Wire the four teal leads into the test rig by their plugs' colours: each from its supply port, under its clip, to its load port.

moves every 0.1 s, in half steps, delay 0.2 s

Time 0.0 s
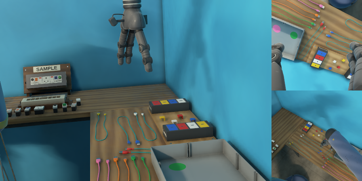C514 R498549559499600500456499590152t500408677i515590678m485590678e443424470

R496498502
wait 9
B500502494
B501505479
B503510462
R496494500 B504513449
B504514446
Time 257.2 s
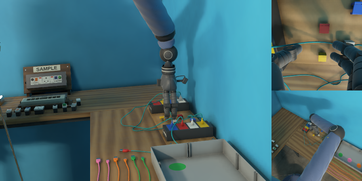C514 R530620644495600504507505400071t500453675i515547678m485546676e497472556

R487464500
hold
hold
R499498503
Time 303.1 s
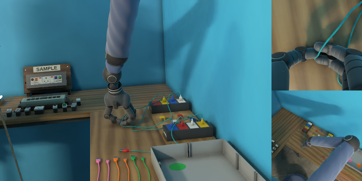C514 R479628640507592540599499484000t500492659i515503660m485508660e497475527

R506466499
hold
hold
hold
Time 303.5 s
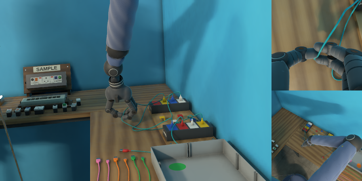C514 R480621639507591540599499484000t500492659i515503660m485508660e497470525

hold
R501482502496500502500
R505464502494498505500
R510442502488498508500
R513426500485498510500
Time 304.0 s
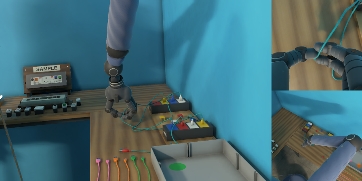C514 R480621639507592540599500484000t500492659i515503660m485508660e497468526

R519418502485498510500e498420523
R522420500485498510500i500498499
R529422499486498512500t500503498
R538424499488498511500
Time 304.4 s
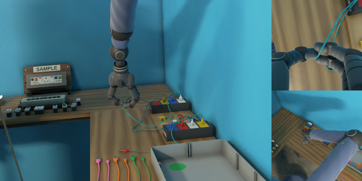C514 R483609639501595532599504485000t500492659i515503660m485508660e497454529

R541426497489498510500i500497498
R541428497489498510500
R539430498491498509500i500498499
R536436500491498509500
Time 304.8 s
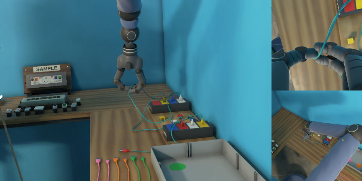C514 R491591638492597523598511486000t500492659i515503660m485508660e496441531

R527452500492498506500e495466516
R516468501t500502499e497476515
R507484501496500502500
R500494500
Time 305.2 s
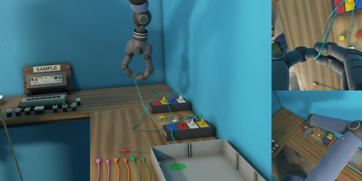C514 R499579637486598517598516486000t500492659i515503660m485507660e494432532

hold
hold
R509484500498502496500
R523468497495502496500
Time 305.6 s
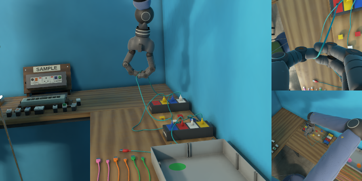C514 R500577637485598516598517486000t500492659i515503660m485507660e494430534

R543448492490504494500
R559438488487508493500
R572442488486512491500
R579454488486516491500
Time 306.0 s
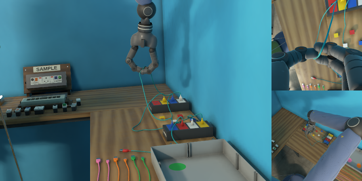C514 R505571635488598513598514484000t500492659i515503660m485507660e493425535

R586468488486518491500
R590480483487522493500
R585504477490528494500
R579526471494532492500
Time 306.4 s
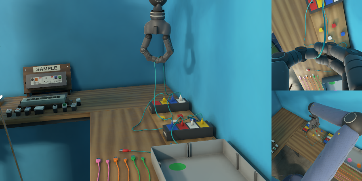C514 R520562633494600506596508474000t500492659i515503660m485507660e491418540

R567548468495532491500
R550566470496530493500
R528582476496524493500t500503498
R513590482497520495500
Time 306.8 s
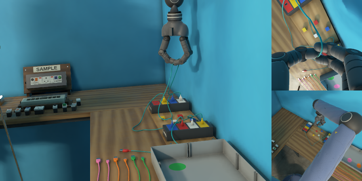C514 R540567626499600500588501452000t500492659i515503660m485507660e492424543

R504590487497516495500i500497498
R504584487497514495500
R503562492500512496500
R500540496501508497500m500498499
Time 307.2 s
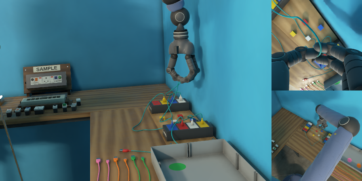C514 R545585622501600498579498439000t500492659i515503660m485507660e496438544

R499516498e504530498
Ri500498499m500498500
Rt500502499
hold
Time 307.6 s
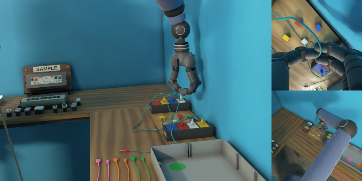C514 R546596620503600497575496434000t500492659i515503660m485507659e497446545

hold
R498508501
R499520498
R501534497502498499500
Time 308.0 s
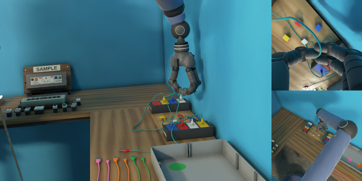C514 R546595620503600497575496434000t500491659i515503660m485507660e497446544

R501542497502496499500
R502548495503496501500
R501546497503496501500
R501548497504498498500
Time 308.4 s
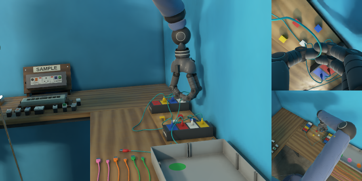C514 R547603620503600498576497435000t500491659i515503660m485507660e497451545

R502546499504498498500
R501546497
R501542497502496499500
R501532497
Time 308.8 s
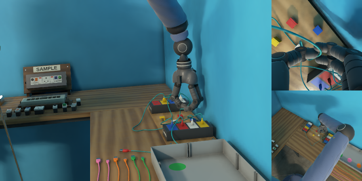C514 R548613619502600500577498437000t500491659i515503660m485507660e498459545

R499520498502498499500
R498506501502500499500
hold
hold
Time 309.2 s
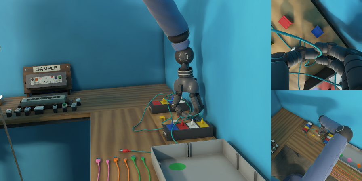C514 R548621618502600502578499438000t500491659i515503660m485507660e498464546

hold
R497492504
R497484508500502500500
R497476517
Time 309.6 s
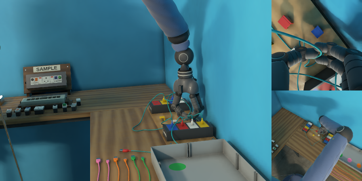C514 R548621618503600502578499438000t500491659i515503660m485507660e498465545

R496472522500504500500
R495474530502504499500
R495478534502504499500
R493486535502504499500
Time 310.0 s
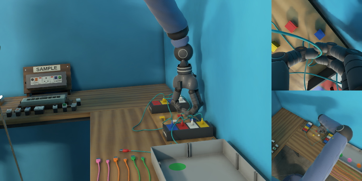C514 R548617622503600502577500436000t500491659i515503660m485507660e498463546

R495490534
R495492525501502497500
R496492518
R497494508500502500500
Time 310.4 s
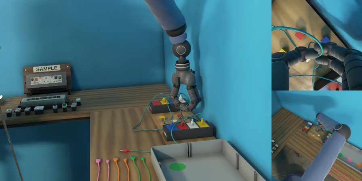C514 R547615628503600503576500435000t500491659i515503660m485507660e498462550

R497496504
hold
hold
hold
R496498500i500499499m500499499
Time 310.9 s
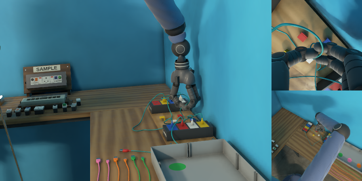C514 R547614630503600504575500434000t500491659i515503660m485507660e497462551

R496500500t500497499i500505500m500504500
Rt500487500i500515500m500514501
R496500502t500480500i500521500m500520501
R494500501t500482500i500521500m500517500
hold
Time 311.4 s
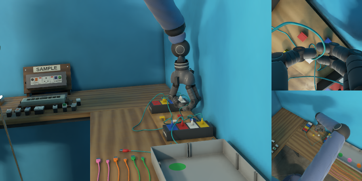C514 R547614630503600504575500434006t500484659i515511660m485515660e497462551

R496498500
R496500502
R495500503
R494500501
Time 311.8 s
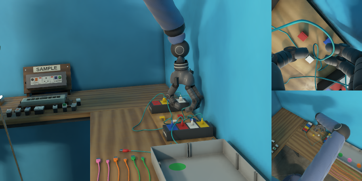C514 R546615630503600504575500434035t500470658i515528660m485528660e497463551

R496500500
R496500500
hold
hold
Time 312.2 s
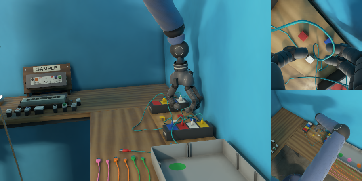C514 R546616630503600504575500434036t500470659i515528660m485528660e497463551

hold
R485498501495500496500
R471498501492500488500
R465498502489500488500
R465496502489502488500t500497500i500504500m500504500
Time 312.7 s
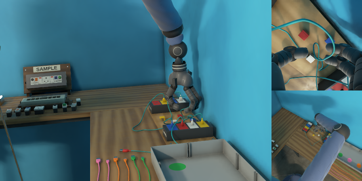C514 R544616630506600502575497434036t500470659i515528660m485528660e497463551

R466498504489502488500t500492504i500511507m500511507
R466500504486500487500t500490507
R465502507486500485500
R467500510486502485500
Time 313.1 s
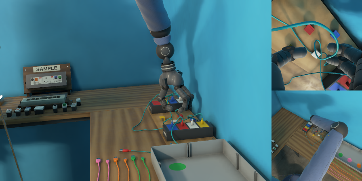C514 R538616630515599494573485434047t500465661i515535664m485535664e497460555

R470500511486502485500
R470500511485500483500
R471502513485500483500
R473502514486502485500
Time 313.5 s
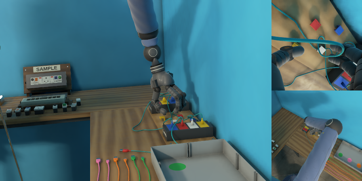C514 R531617631526595484570470435057t500460666i515539667m485539667e496460565

R482500509490502489500
R490498503495500496500
hold
hold
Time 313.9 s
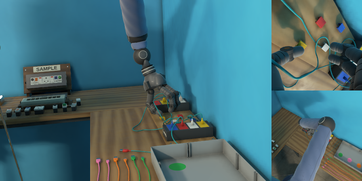C514 R528617633534591476567459438057t500460666i515539667m485539667e493461577

R498498501
hold
hold
R509496495502498504500e509518473
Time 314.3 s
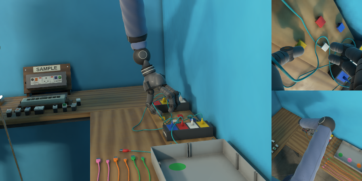C514 R527617633534591476567459438057t500460666i515539667m485539667e493461577

R520496487503498505500e515530445
R528498481505496504500
R528498484505496504500e512534440
R527496486505496504500e510532441
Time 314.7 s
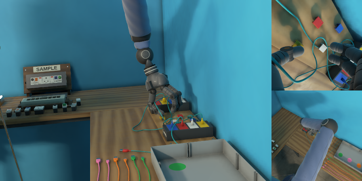C514 R530617632532592477568461438057t500460666i515539667m485539667e494464571

R527500486505496504500e506520463
R529498492505496504500e503506476
R526502493505498504500e503508483
R529500494505498504500e502506486
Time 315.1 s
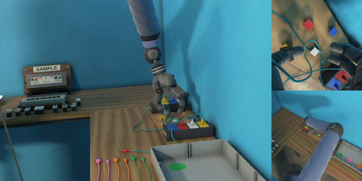C514 R537617628529594482572466439057t500460666i515539667m485539667e496467561

R531500495505496504500e502508490
R530500493504496503500e502514490
R526500493504498503500
R516496496
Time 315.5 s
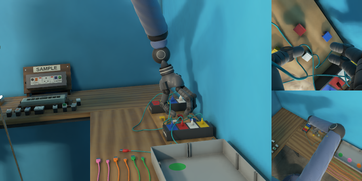C514 R543618627526595485574470440057t500460666i515539667m485539667e497468558

hold
R496498502500498500500
hold
hold
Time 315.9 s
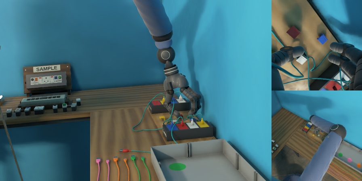C514 R547619626525596487575472440057t500460666i515539667m485539667e497469556

R481494503505502509500t500498503i500504506m500504506
R465492507511504517500t500496506
R461490507514504522500t500490510i500509509m500509509
R461490507515504524500t500486508i500512506m500512506
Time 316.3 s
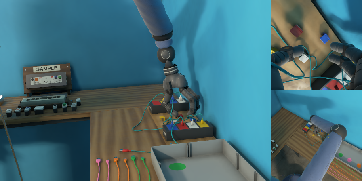C514 R544618627521597489576477439061t500458667i515542670m485542670e497468554

R459488508515506524500m500511505
R462484508515506524500i500506502m500506502
R467478510513506520500
R475470508511506517500
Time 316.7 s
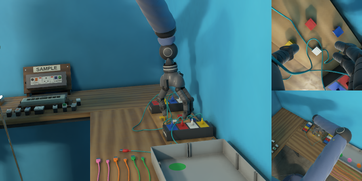C514 R537617628507600497576493436085t500445676i515553677m485553678e498469546

R481462507507508510500
R489456505504508507500
R492456506502506504500
R493460508502506504500
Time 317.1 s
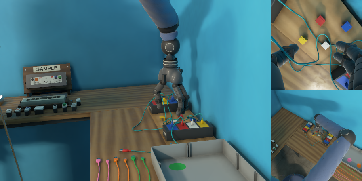C514 R531610630495600505572508432089t500443677i515555678m485555678e498468539

R494474505
R496488502
hold
hold
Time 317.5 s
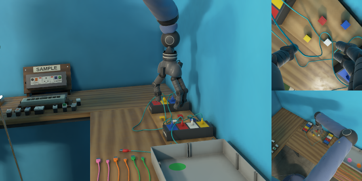C514 R530604631493600507570510429089t500444677i515555678m485555678e498465536

R487488509507502505500t500496500i500504500m500504500
R475478517513506512500t500495500i500505500m500505500
R472472519513506512500
R474468520512506510500
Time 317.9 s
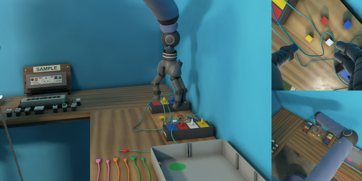C514 R529602632490599510569514429093t500442677i515557678m485557678e498465535

R477464516508508507500
R480460513505508504500
R482458514501508502500
R484460513500508500500
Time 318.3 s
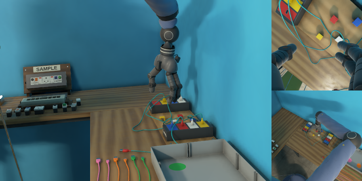C514 R524596635485597517564523427098t500439677i515560678m485560678e498465529

R489474505
hold
hold
hold
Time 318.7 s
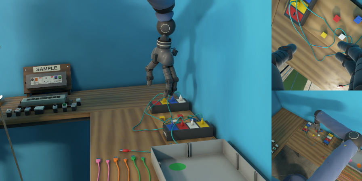C514 R521589637486597518561523424098t500439677i515560678m485560678e497462527

R499500503497516504500t500510500i500492500m500492500
R500502500494536505500t500514499i500489500m500488500
R503506496489560510500i500489500
R505510493486580512500t500510494i500488493m500488493
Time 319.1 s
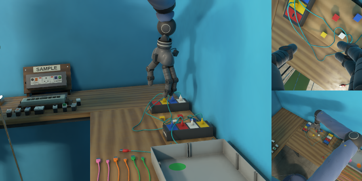C514 R522590637485597518554523419090t500443677i515556678m485556678e497462527

R506512495486588512500t500510489i500488488m500488487
R506512495484590513500t500512484i500487483m500487483e500538504
R507510496485590510500t500511488i500489488m500489488e498530505
R505508497485590510500i500489493m500490494e497536504
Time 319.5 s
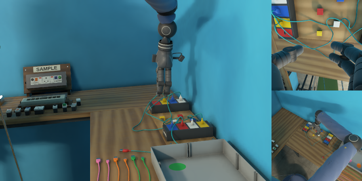C514 R523592635487598517499517401058t500459668i515540670m485539669e497470525

R506508495485588510500i500490498m500490498e496536500
R505516493486590512500t500502499i500489499m500489499e496542506
R509508495487590509500t500503500i500495500m500495500
R506510495488590508500t500506500i500495500m500495500
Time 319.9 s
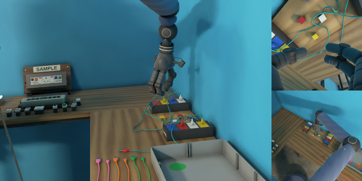C514 R525595634488598514444505417038t500468659i515528660m485528660e497477525

R504514495488590506500t500506500
R508508494488590506500m500498500
R506508495488590508500t500504500
R506512495488590508500t500499500
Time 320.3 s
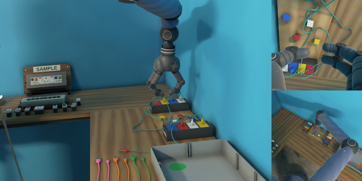C514 R527598633491599512403493478024t500474659i515521660m485521660e496484525

R506510495489588505500t500501499i500498499m500498499e497526508
R504510495491588505500t500503500i500500501m500499500e502506508
R506508495491586505500t500503500i500499500e503496510
R507506496491586505500t500504499i500498499m500498499e499508512
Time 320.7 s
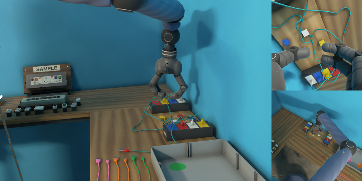C514 R529601631492599510410489543022t500475658i515520660m485520660e495490526

R506510495491586505500t500501500i500501500m500501500e496526509
R506512495490588503500i500501500e497522511
R508510494492588502500e502502513
R506508495492586502500e500502509
